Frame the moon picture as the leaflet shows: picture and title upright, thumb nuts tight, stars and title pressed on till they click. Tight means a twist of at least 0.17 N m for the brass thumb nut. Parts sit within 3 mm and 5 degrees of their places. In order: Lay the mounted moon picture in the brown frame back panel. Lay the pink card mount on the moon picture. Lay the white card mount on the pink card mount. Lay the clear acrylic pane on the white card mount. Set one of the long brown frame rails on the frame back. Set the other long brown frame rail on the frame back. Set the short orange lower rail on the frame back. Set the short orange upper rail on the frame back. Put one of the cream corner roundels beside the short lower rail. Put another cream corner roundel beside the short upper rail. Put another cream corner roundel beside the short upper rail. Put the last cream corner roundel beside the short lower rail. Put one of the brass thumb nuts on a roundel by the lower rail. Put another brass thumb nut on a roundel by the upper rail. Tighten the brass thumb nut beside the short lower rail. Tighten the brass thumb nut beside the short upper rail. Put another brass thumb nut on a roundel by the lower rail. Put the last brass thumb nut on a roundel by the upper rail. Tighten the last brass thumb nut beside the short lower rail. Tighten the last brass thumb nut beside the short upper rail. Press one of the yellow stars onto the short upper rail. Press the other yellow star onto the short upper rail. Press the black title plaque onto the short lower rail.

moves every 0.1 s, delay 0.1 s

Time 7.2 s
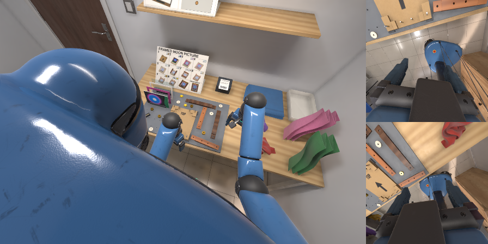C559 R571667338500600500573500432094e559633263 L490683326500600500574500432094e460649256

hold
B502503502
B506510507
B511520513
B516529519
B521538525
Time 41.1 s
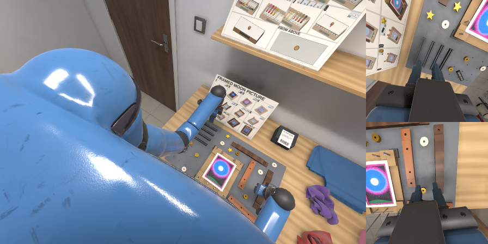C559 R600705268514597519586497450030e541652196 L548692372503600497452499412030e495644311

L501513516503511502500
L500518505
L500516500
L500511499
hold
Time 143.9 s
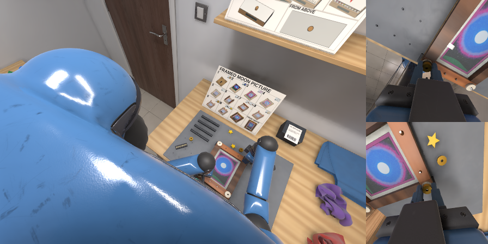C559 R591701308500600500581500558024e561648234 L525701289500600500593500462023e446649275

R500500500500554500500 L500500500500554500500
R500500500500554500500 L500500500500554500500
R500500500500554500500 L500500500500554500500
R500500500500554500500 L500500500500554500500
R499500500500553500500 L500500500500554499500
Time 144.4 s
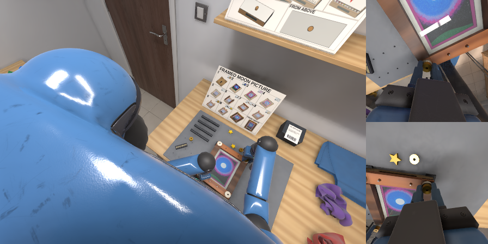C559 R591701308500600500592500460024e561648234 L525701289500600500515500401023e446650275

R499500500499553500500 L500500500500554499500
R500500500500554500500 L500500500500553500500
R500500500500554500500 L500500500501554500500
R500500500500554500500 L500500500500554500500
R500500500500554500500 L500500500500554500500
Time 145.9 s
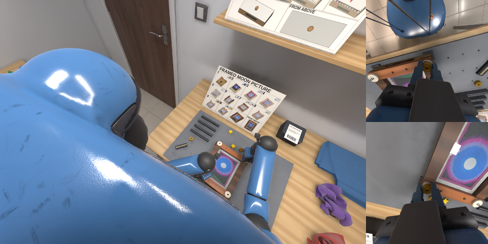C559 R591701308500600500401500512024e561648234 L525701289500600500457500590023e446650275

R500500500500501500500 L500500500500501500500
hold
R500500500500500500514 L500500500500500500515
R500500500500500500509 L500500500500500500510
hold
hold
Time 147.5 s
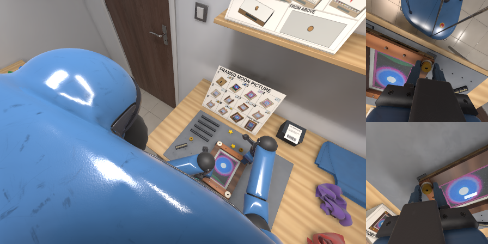C559 R591701308500600500425500434033e561648234 L524701289500600500404500528033e446649275

R500500500500447500500 L500500499500446500500
R500500500500446500500 L500500500500446500500
R500500499500446500500 L500500500500446500500
R500500499500446500500 L500499500500446500500
R500500500500446500500 L500499500500447500500
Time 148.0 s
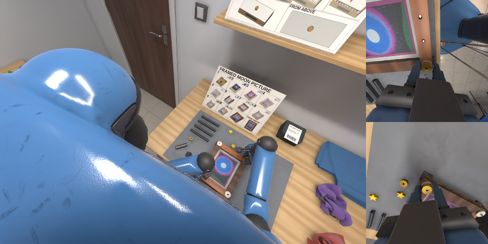C559 R591701307500600500517500402033e561648234 L524702289500600500426500433033e446649275

R500500500500447500500 L500500500500447500500
R500500500500447500500 L500500500499446500500
R500500500499446500500 L500500500499446500500
R500499500499446500500 L500500500500447500500
R500499500500447500500 L500500500500447500500
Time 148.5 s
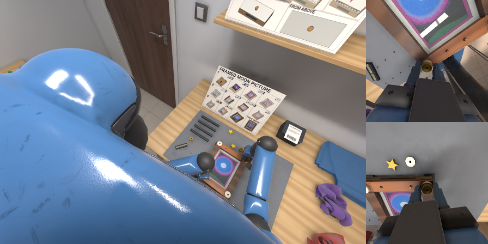C559 R591701308500600500593500464033e561648234 L524701289500600500519500402033e446649275

R500500500501447500500 L500500500500446500500
R500500500500446500500 L500500500499446500500
R500500500500448500500 L500499500499448500500
R500500500500456500500 L500499500500456500500
R500500500500465500500 L500500500500466500500
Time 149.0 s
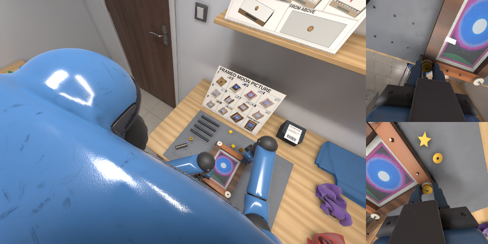C559 R591701308500600500581500558033e561648234 L524701289500600500593500462033e446649275

R500499500500480500500 L500500499500481500500
hold
L500500500500499500500
hold
R500500500500500500485 L500500500500500500484
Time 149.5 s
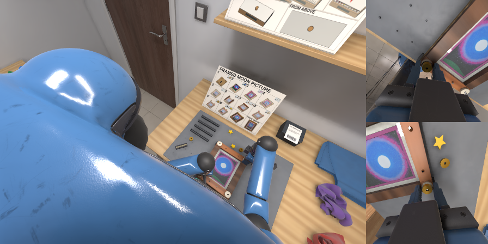C559 R591701308500600500565500576033e561648234 L524702289500600500599500486033e446649275

hold
hold
hold
hold
hold
R499500500500502500494 L500499500500502500500
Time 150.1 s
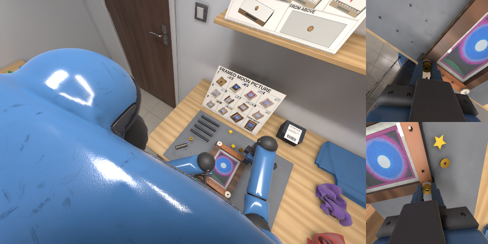C559 R591701308500600500565500576024e561648234 L524702289500600500599500486023e446649275

R500500500500513500500 L500499500500513500500
R500500500500525500500 L500499500500525500500
R500500500500539500500 L500499500500538500500
R500500500500549500500 L500499500500548500500
R500500500500552500500 L500499500500553500500
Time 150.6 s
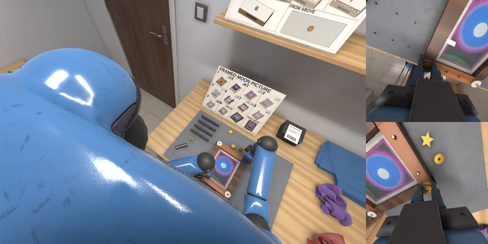C559 R591701308500600500588500548024e561648234 L525702289500600500588500452022e446649275

R500500499500553500500 L500499500500554500500
R500500499500554500500 L500499500500553500500
R500500500500554500500 L499499500500553500500
R500500500500553500500 L499499500500554500500
R500500500500553500500 L499499500500553500500
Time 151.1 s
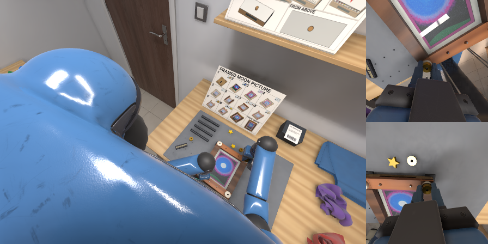C559 R591701308500600500587500451024e561648234 L525702289500600500506500400022e446649275

R500500499500553500500 L500499500500553500500
R500500499500554500500 L500499500500554500500
R500500499500554500500 L500499500500554499500
R500500500500554500500 L500499500500553499500
R500500500500554500500 L500499500500554500500
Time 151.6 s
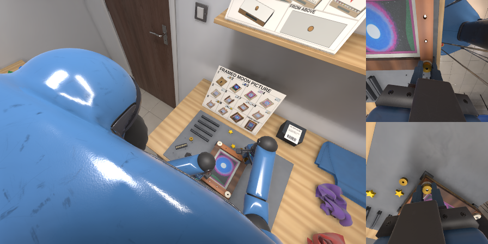C559 R591701307500600500505500400024e561648233 L525702289500600500418500442023e446649275

R499500500500552500500 L500499500501553500500
R500500499500544500500 L500500500501546500500
R500499499500535500500 L500500500500535500500
R500499499500520500500 L500500499500520500500
R499500500500507500500
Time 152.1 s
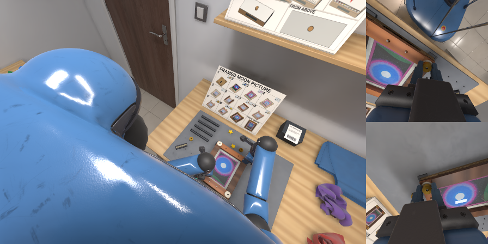C559 R591702307500600500427500432024e561648233 L524702289500600500403500525023e446649275

hold
hold
R500500499500505501500 L500500499499506500500
R500500499500512501500 L500500499499513500500
R500500499500518500500 L500500500500519500500
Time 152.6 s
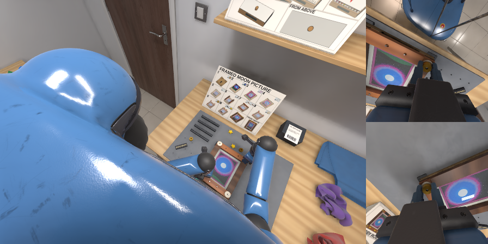C559 R591702308500600500421500439024e561648234 L524702289500600500406500534023e446649275

R499500500500522500500 L500500500500523500500
R499500500500524500500 L500500500500525500500
R500500500500526500500 L500499500500525499504
R500499499500526500500 L500499499500525499500
R499499499500525500500 L500500499500524500500
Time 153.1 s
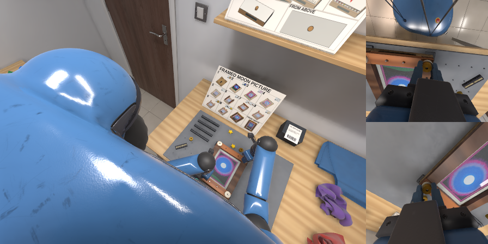C559 R591702308500600500403500475024e561648234 L524702289500600500428500569024e446649275

R499499500500521500500 L500500500500521500500
R499500500500516500500 L500500500500516500504
R499500500500509500500 L500499500500509500500
hold
hold
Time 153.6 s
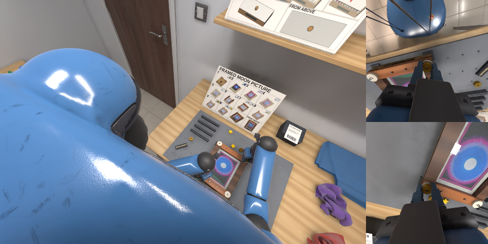C559 R591702308500600500400500509024e560648234 L524702289500600500453500588023e446649275

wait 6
R499500500500500500515 L499498499500501500514
R499500500500500500511 L499498499500501500511
hold
hold
hold
L500500500
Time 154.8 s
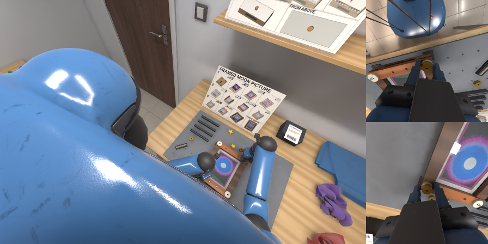C559 R590702308500600500400500509035e560648233 L524701289500600500454500589037e446649275

R501494500500499500500 L500496501
R501486501 L500487501500499499500
R500482512500491500500 L499476504501491497500
R500483528500478500500 L497466510502479493500
R500494538500472500500 L495463516502470490500
